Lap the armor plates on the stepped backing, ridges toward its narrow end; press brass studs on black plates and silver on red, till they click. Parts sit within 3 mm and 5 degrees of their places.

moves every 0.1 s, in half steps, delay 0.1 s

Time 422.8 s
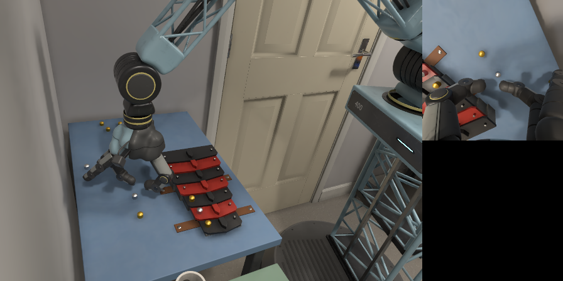C532 R469628390501600500404501529024t500475658i530622659m500523660r470624657e545476418

R496506498
hold
hold
hold
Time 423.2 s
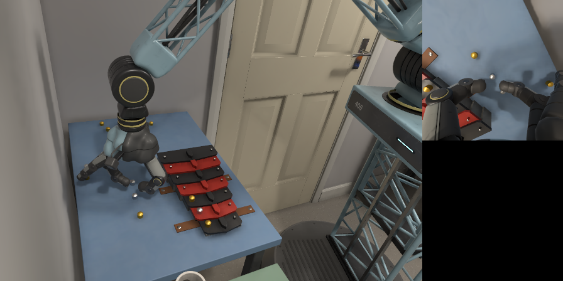C532 R466630390501600500405500530024t500475658i530625657m500523660r470624657e543478418

hold
hold
R500508500m500499499
R498518500t500503499i500497503m500495498r500497503
R498524502498502500500t500501500i500500501m500499500r500500501
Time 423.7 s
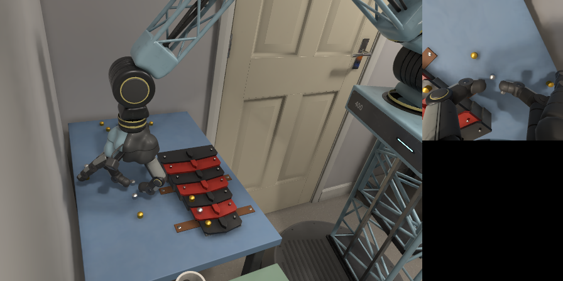C532 R466631390500600500405500530024t500475658i530625657m500522660r470624657e543479418

R500522502t500503499i500497503m500495498r500497503
R500520502500500502500t500500501i500501499m500501501r500501499
R500518498t500500501m500500501
R500512498500500500500t500503500m500497501
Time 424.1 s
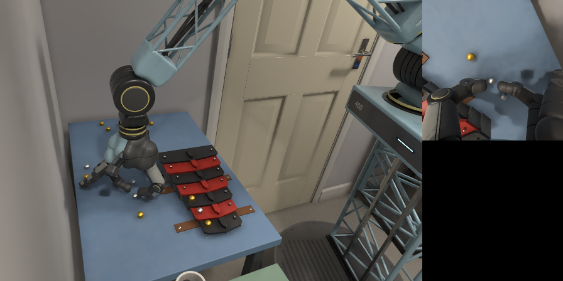C532 R466635390500600500405500530019t500477658i530621660m500519659r470623658e541481418

R500506502t500505500
Rt500505500m500495500
Rt500504500m500495500
Rt500504500m500495500
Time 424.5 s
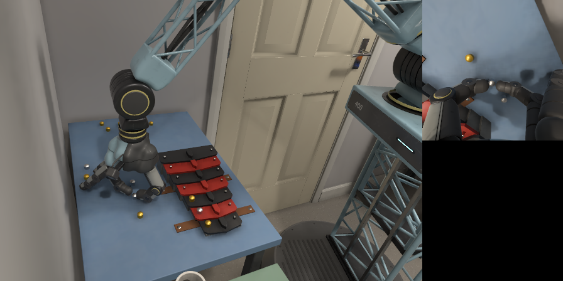C532 R466637390500600500405500530011t500481658i530621660m500516660r470624657e541483418

Rm500495500
Rt500499500m500499500
Rt500501498i500502498m500496497r500498502
R500498500t500502498i500499500r500494505
R502488498t500504498i500498501m500495498r500493506
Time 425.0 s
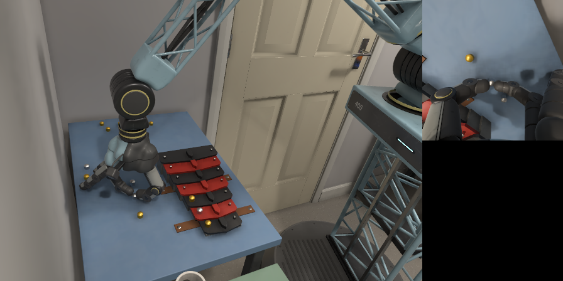C532 R466637390500600500405500530006t500482658i530621660m500512659r470624658e541483418

R504472498t500503499i500499501r500492506
R508448499500498500500i500501499r500494505
R514434502500496500500t500504498i500502498m500495497r500494504
R533440504500490500500i500499500m500494497r500494504
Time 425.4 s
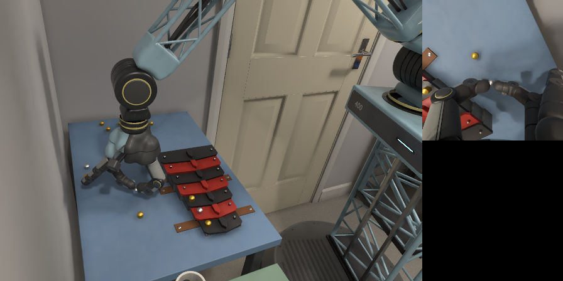C532 R467629390500600500404500529006t500483658i530617664m500512660r470615665e543478418

R557458506500484500500t500505498i500495503m500493497r500495504
R580478509500478498500t500505497i500492506m500492496r500494504
R594492513502474498500t500506497i500492505m500491496r500494504
R592502512502474498500t500507496i500492505m500490495r500497502
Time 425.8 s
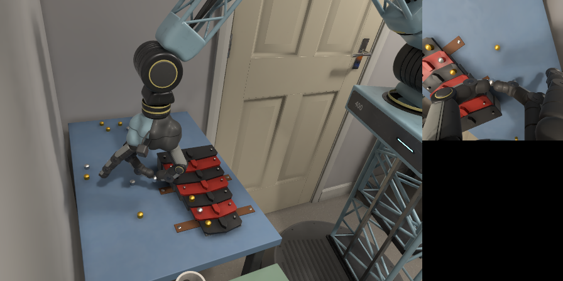C532 R481621392500600500401500516006t500483658i530612667m500512660r470608670e552467421

R579504507500478498500i500493504r500496502
R555504506500484498500t500508496i500492504m500489494r500496502
R533502506500490498500i500492504m500488494r500496502
R514502502i500493504r500495503
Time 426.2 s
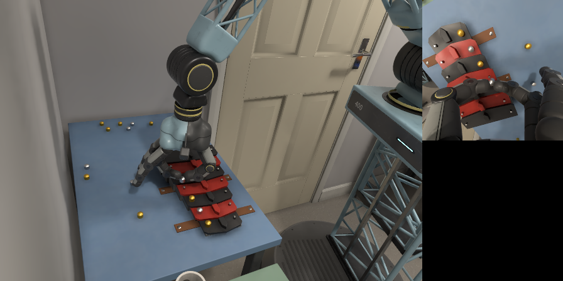C532 R496622393500600500400500501005t500483658i530602673m500512660r470603672e558459422

R504502500i500495503r500494503
hold
hold
Ri500498500r500497501
hold
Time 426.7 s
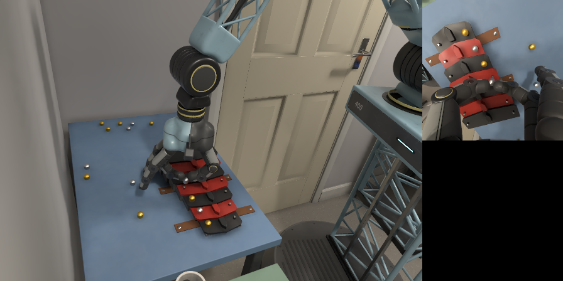C532 R497622393500600500400500501005t500483659i530595676m500511660r470596676e559459423

hold
R498506502
R496512502
R498516502
R500516502
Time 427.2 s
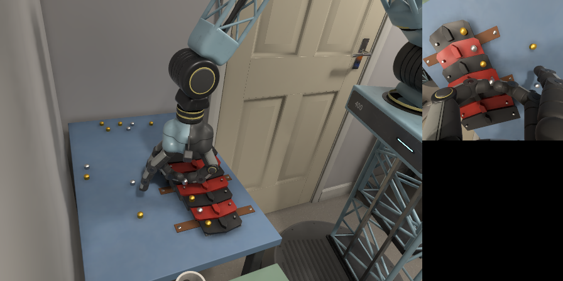C532 R496624393501600500400501501005t500483659i530594676m500511660r470595676e558460423

R500514500
R498512500
R500510500
R500510502500500502500
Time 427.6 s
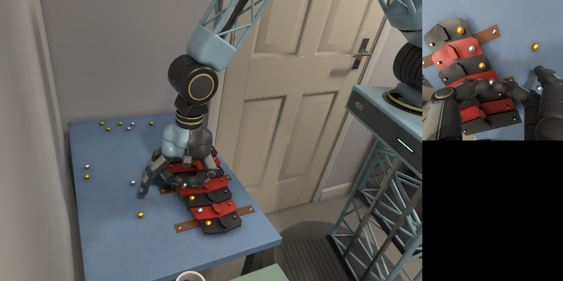C532 R496627393501600500400501501005t500483659i530594676m500511660r470595676e556462422

hold
R500502500
hold
hold
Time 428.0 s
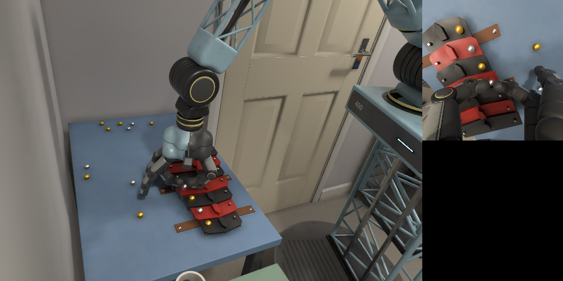C532 R496628394500600500400500501005t500483659i530594676m500511660r470595676e556462421

R500502500t500513492i500503499m500482488r500503499
R500504500t500518488i500504499m500474481
R500510500i500502499r500502499
R500516500t500519488m500472481e488512503
R500520500t500520487i500498501m500472480r500499500
R498524500m500471480r500498501
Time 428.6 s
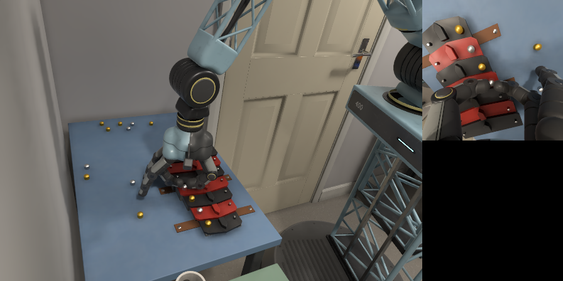C532 R497628393500600500400500501005t500483658i530596675m500512660r470597675e555463422

R498526500
R498524500
R500514500
R500506500
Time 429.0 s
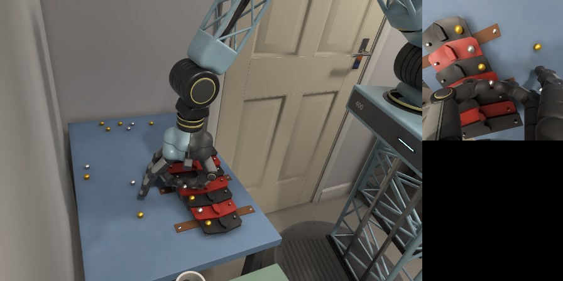C532 R496628393500600500400500501006t500483657i530596676m500512660r470595676e555463422

R500500500
R500496500
R500496500
Ri500499500m500471478r500499500
hold
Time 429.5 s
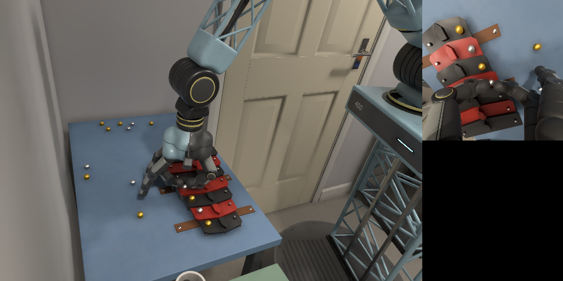C532 R497628393500600500400500501005t500484659i530595676m500512661r470594676e555462422

hold
R498500500t500510494m500484490
Rt500500499i500501500m500499500r500501500
Rt500499500m500501500
R500496500
R500488500t500499500m500502500
R500478500t500498499m500502500
R498476496t500495498i500502499m500506500r500502499
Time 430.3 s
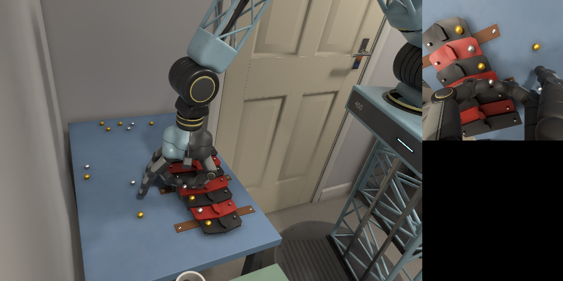C532 R496627393500600500400500501007t500482660i530596676m500512661r470595676e556462422

R491486491500502500500t500493499i500515492m500508499r500515492
R473496479500506498500t500493499i500519489m500509499r500517491
R456500465500508498500t500497500i500519488r500516490
R438502451500510500500t500499500i500515489m500503500r500514490
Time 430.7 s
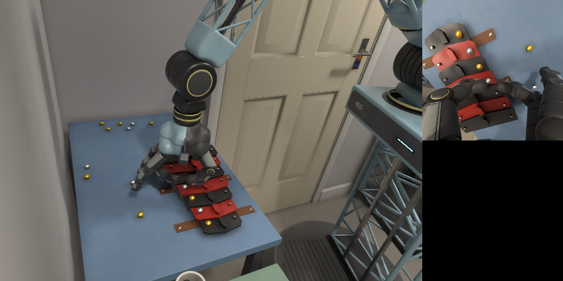C532 R493624391500600500400500503020t500476658i530607670m500520660r470607670e556461422

R427504442500512500500i500511492r500512490
R429510442500512500500i500507494r500510492
R440520452500510502500
R458524467500506502500
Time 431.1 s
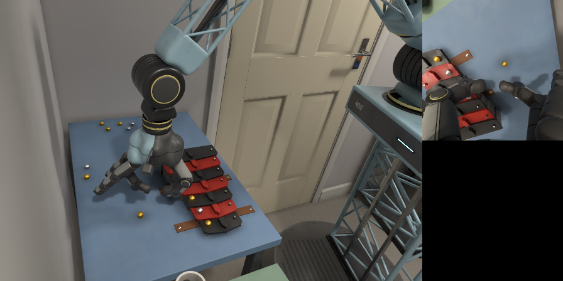C532 R479625380501600500401501511024t500475658i530623659m500523660r470622659e550471415

R475520479500504502500i500501499
R489512491
R498506498
hold
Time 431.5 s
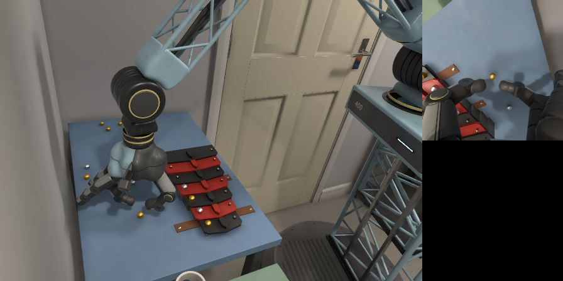C532 R473629375500600500401500514024t500475658i530624657m500523660r470624657e546477410

hold
R500500500
hold
hold
R500510502t500502500m500498500
